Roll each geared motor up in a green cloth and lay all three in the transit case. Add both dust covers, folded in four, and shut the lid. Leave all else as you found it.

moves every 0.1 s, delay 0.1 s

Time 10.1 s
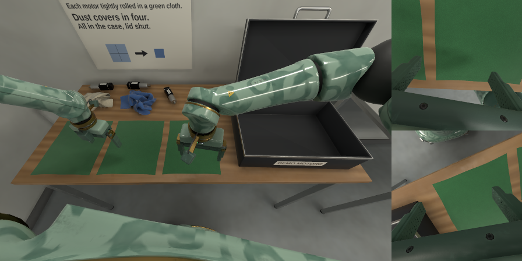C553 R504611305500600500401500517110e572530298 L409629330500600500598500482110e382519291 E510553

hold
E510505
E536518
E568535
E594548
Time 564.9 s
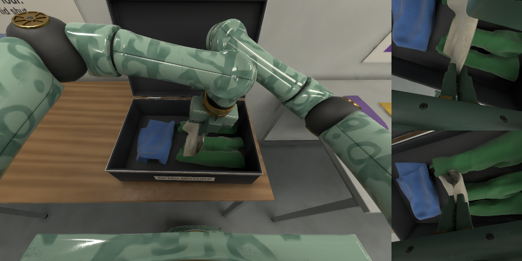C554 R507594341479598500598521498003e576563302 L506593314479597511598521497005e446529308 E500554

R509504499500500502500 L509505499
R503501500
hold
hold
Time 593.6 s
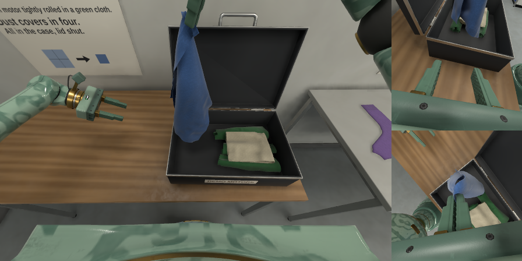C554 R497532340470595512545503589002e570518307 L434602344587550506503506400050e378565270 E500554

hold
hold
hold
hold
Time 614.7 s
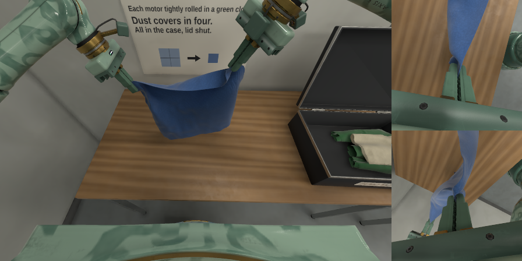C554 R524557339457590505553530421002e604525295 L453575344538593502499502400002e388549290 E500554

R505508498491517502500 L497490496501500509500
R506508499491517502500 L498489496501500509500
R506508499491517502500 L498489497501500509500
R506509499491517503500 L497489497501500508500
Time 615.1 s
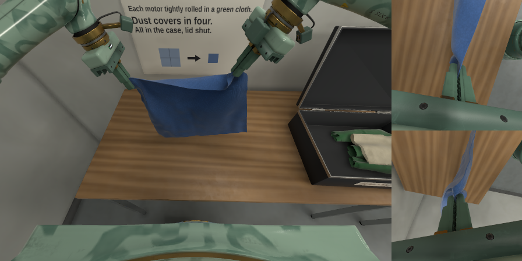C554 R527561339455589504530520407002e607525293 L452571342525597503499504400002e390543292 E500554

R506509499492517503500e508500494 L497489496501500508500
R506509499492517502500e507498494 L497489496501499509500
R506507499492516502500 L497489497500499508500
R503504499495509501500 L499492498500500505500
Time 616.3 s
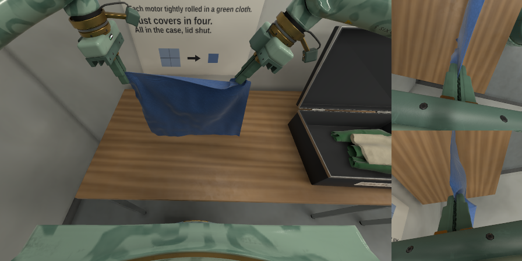C554 R530566338452587505500505400002e612526290 L450565341510599504499505400002e392534294 E500554

R501499499
hold
R500499499
hold
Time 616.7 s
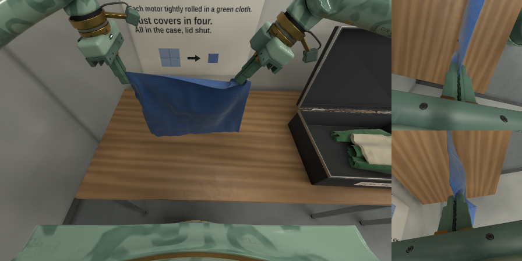C554 R530565338452587505500505400002e612526290 L450565341510599504499505400002e392534294 E500554

hold
hold
hold
hold
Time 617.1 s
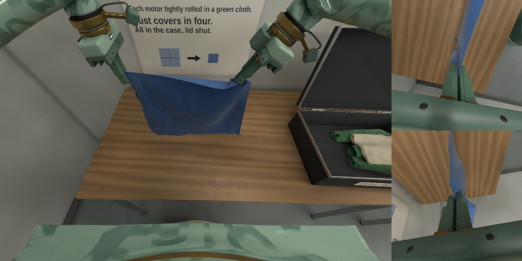C554 R530565338452587505500505400002e612526290 L450565341510599504499505400002e392534294 E500554

hold
hold
hold
hold
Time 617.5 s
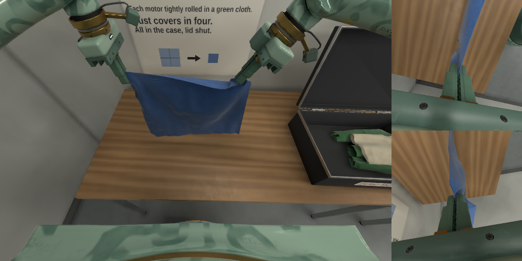C554 R530565338452587505500505400002e612526290 L450565341510599504499505400002e392534294 E500554

hold
hold
hold
hold
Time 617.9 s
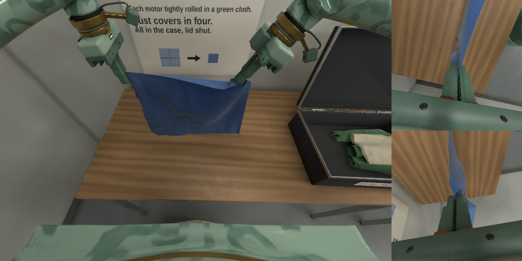C554 R530565338452587505500505400002e612526290 L450565341510599504499505400002e392534294 E500554

R501503493499501501500 L499503493
R502506487499501503500 L499507487
R503507484499500504500 L500508484
R503506485499500504500 L500508483499500500500
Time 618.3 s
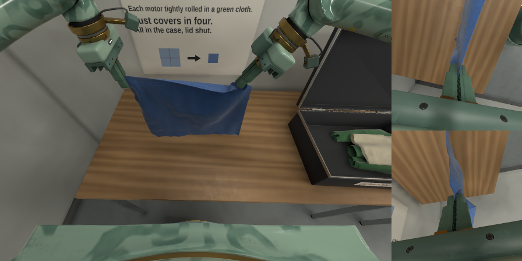C554 R530567335449586504499504400002e614527288 L450567337510599505499505400002e391535293 E500554

R502507485499500503500 L500508484498500500500
R502507485499500503500 L499508485
R502507485499500504500 L499508485
R503506485499499504500 L499508484499500500500
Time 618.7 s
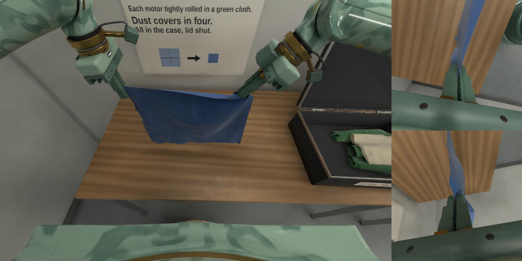C554 R531570329445583503499503400002e618531284 L450571331510599503499503400002e387537290 E500554

R503507485499499504500 L499508485
R503507485498500504500 L499508485499500500500
R503507485498500503500 L499508485
R503507485499500503500 L499508485499500499500
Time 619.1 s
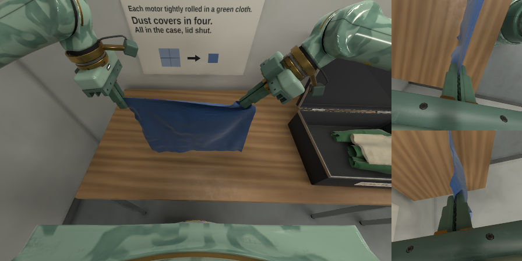C554 R532573322440580502499501400002e623534279 L450575324510600502499502400002e384538288 E500554

R503507484499500503500 L500508484498500500500
R503506485499500503500 L500508485
R502503491499500502500 L499505491
hold
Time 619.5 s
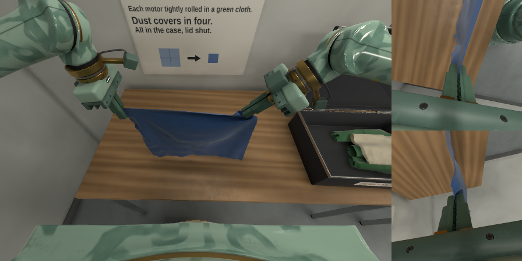C554 R533576316436577501499500400002e626537274 L450579318510600501499501400002e382540285 E500554

R500500500
hold
hold
hold
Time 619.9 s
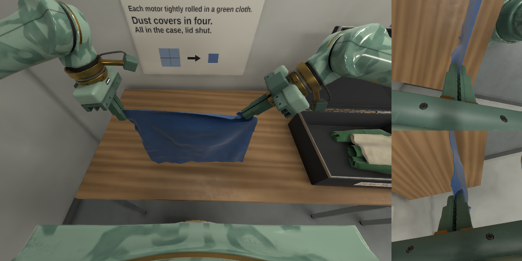C554 R533576316436577500499500400002e627537273 L450579318510600500499500400002e382540285 E500554

hold
hold
hold
hold
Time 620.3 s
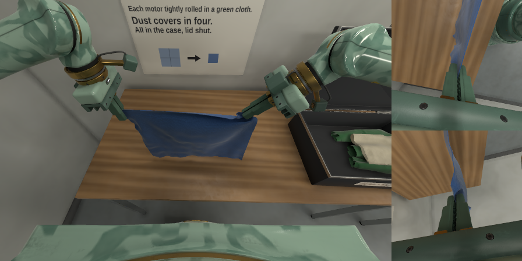C554 R533576316436577500499500400002e627537273 L450579318510600500499500400002e382540285 E500554

hold
hold
hold
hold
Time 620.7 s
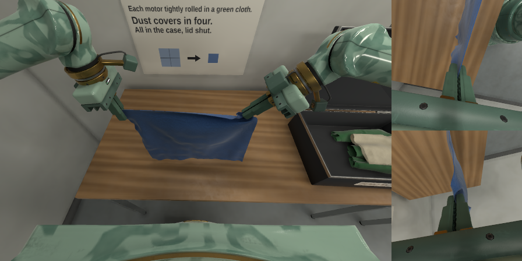C554 R533576316436577500499500400002e627537273 L450579318510600500499500400002e382540285 E500554

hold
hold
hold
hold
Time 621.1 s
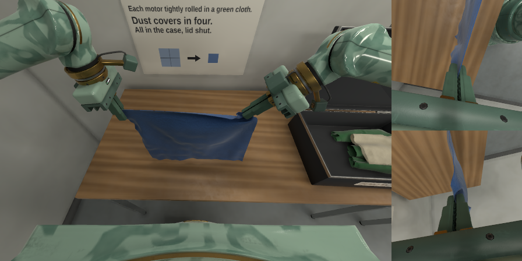C554 R533576316436577500499500400002e627537273 L450579318510600500499500400002e382540285 E500554

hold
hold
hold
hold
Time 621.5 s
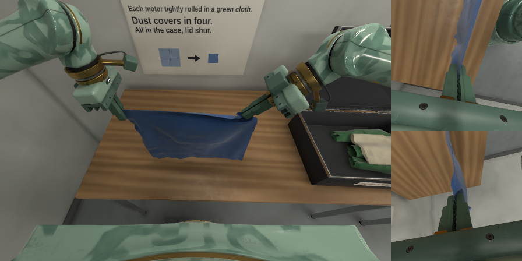C554 R533576316436577500499500400002e627537273 L450579318510600500499500400002e382540285 E500554

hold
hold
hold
R500504502 L500503503499500500500
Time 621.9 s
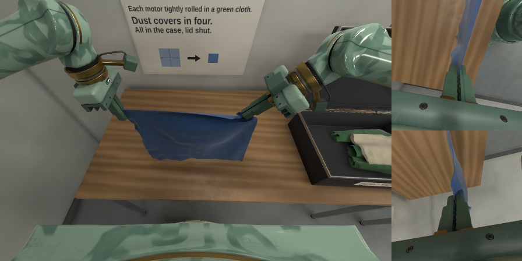C554 R533576316436577500499500400002e627537273 L450579318510600500499500400002e382540285 E500554

R500509504499500500500 L500508505498500500500
R500512505498500500500 L500510506498500500500
R500511507498500500500 L501510507498500499500
R499509513497500499500 L500509513497500499500
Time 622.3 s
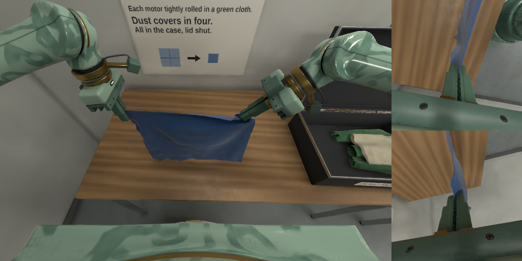C554 R533580318435576499499498400002e626539274 L450582320510599498499498400002e383542286 E500554

R499508520497500499500 L499508520497500500500
R499508525497500500500e488501516 L498508525497500500500
R499508526497500500500 L498509526497500500500
R499509525497500500500 L498509525498500500500
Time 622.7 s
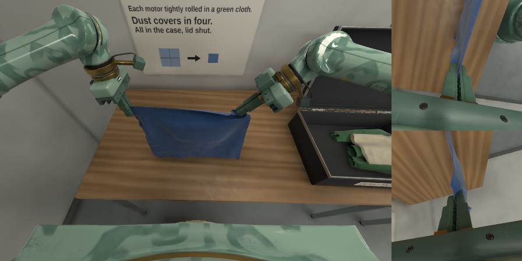C554 R532584326435576495500493400002e622540279 L450586329511599492499492400002e386544289 E500554

R499510524497500499500 L498510524498499501500e515510511
R499511525498501499500 L498511525498499501500e516510511
R500512524498501500500 L498512525498500500500
R500512521 L498512521
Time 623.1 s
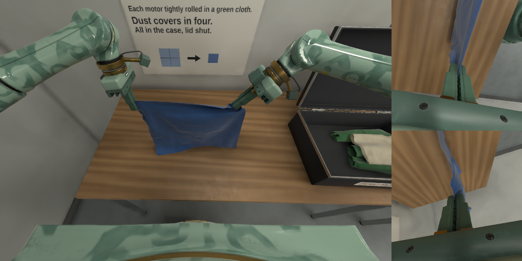C554 R531589337436576491500489401002e616542287 L449591339510599488500488401002e393548294 E500554

R500512517499500499500 L499512517499500500500
R500512515499500499500 L499513515
R500512514 L499513515499500500500
R500512515499501500500 L499513515
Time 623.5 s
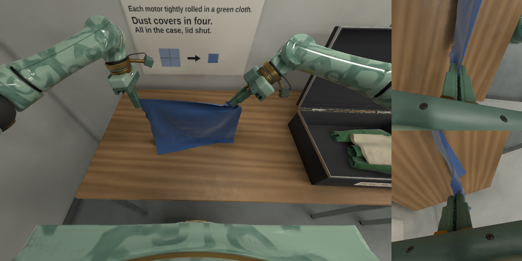C554 R531594345435576490500486401002e610546291 L449596347510598486500486401002e398551297 E500554

R500512513 L499512513
R500508508499500499500 L499507508500500500500
hold
L499499500
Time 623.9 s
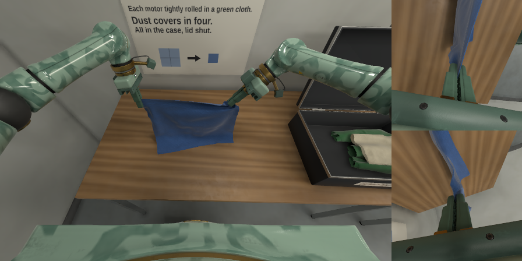C554 R531599349436576489500485401002e605548294 L449600351511598485499485401002e403553299 E500554

hold
hold
hold
hold
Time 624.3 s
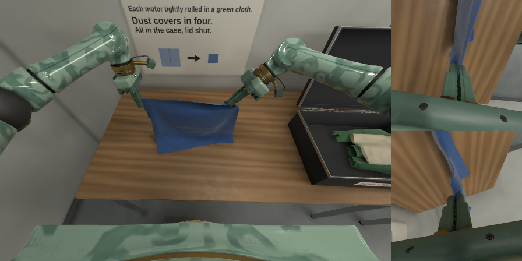C554 R531599349436576489500485401002e605548295 L449600351511598485499485401002e403553299 E500554

hold
hold
hold
hold
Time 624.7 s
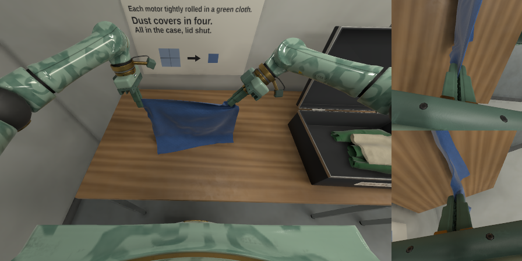C554 R531599349436576489500485401002e605548295 L449600351511598485499485401002e403553299 E500554

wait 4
R500491492502500500500 L500488492501500501500
R500482483503500500500 L501477484502500501500
R501478479503500500500 L501471480503500500500
R501479478503500500500e518486487 L502472478503500500500
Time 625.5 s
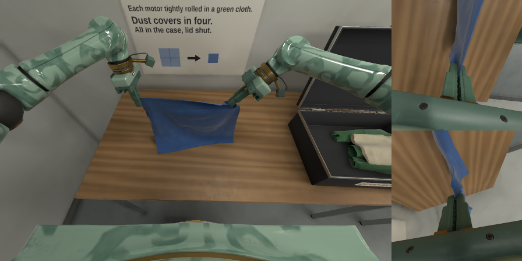C554 R531595346436576491499487401002e608547292 L449596348510599488499488401002e400551298 E500554

R502483474503500500500 L502478474502500500500
R502487468503500500500 L502482468502500500500
R502489464503500500500 L502483464502500500500
R502489464503500500500 L501484464502500500500
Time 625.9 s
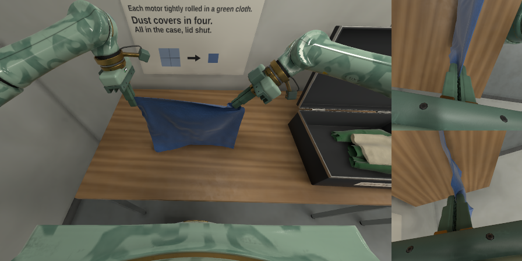C554 R531588335436576495499493400002e617542285 L450586337509599493499493400002e392545293 E500554

R502493470502499500500 L501490470502500500500
R502498477501499500500 L501496476
R502500480501500500500 L501500479501500500500
R501500480501500500500 L502500479
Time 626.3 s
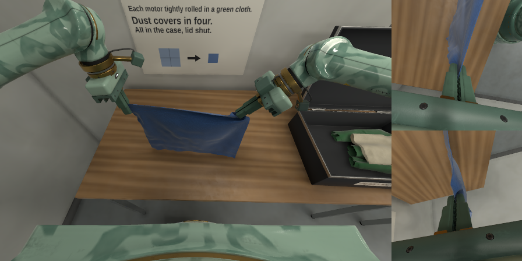C554 R532585323435576498499497400002e623541278 L450582325509600497500497400002e385542288 E500554

R501500479502500500500 L501499479501500499500
R502500479 L501499479501500500500
R502500479501500500500 L501500479501500500500
R501500481501499499500 L501500481501500500500
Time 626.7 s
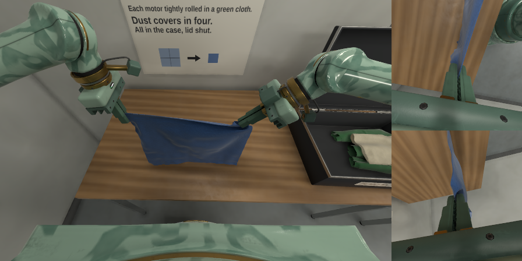C554 R532585314435576500499499400002e627541272 L450582317509600499500499400002e382542285 E500554

R501499488 L500500488
L500499495
R500500500500500500500
hold
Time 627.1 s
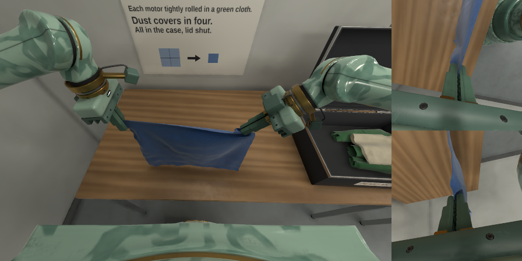C554 R533585309436577500500500400002e629541269 L451582311509600500500500400002e380541283 E500554

L500500500
hold
hold
hold
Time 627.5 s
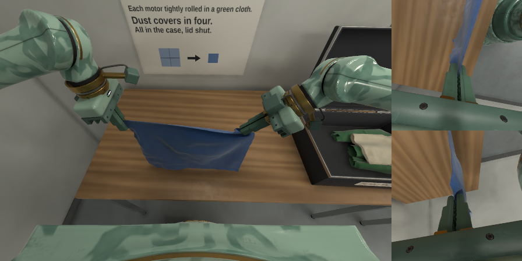C554 R533585309435576500500500400002e629541269 L451582311509600500500500400002e380541283 E500554

hold
hold
hold
hold
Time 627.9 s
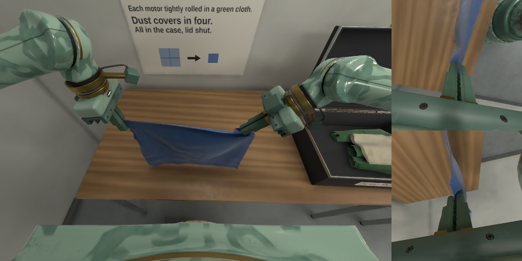C554 R533585309436576500500500400002e629541269 L451582311509600500500500400002e380541283 E500554

hold
hold
hold
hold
